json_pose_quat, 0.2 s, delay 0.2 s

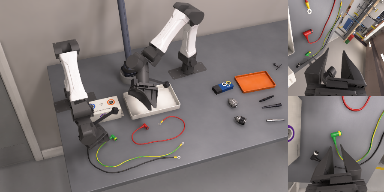R 328 -233 34, 6 25 -97, 93 35 15, 26. L 315 -14 128, 85 -30 -43, 51 25 82, 42. Camera 1168 -429 1273, -61 27 -75, 38 93 2
{"right": {"position": [0.328, -0.233, 0.034], "rotation": [0.045, -0.559, -0.819, -0.122], "gripper": 0.026}, "left": {"position": [0.315, -0.014, 0.128], "rotation": [0.490, 0.574, 0.622, 0.210], "gripper": 0.042}}

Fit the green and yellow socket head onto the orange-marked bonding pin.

{"right": {"position": [0.328, -0.227, 0.017], "rotation": [0.053, -0.552, -0.824, -0.118], "gripper": 0.021}, "left": {"position": [0.315, -0.014, 0.127]}}
